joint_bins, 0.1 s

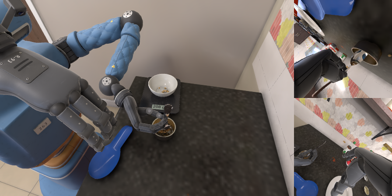R joints 152 30 -86 93 98 -97 65, 540 -114 327, 0 0 -100, 100 0 0, 96, tips 17 -13 122, 29 106 124, 6 107 125, -18 107 121. L joints 127 30 -113 126 15 -66 -2, 643 64 116, 97 23 -3, -20 90 38, 0, tips 16 -40 123, 24 -52 124, 6 -53 124, -13 -53 120. Torso joints 147. Camera 720 -222 549, -28 62 -74, 94 34 -6

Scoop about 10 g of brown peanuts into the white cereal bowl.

128 128 128 128 128 128 128 255 128 128 128 128 128 128 128 128 128 128 128 128 131 127 127 128 134 126 124 1 128 128 128 128 128 128 128 128 128 128 128 128 128
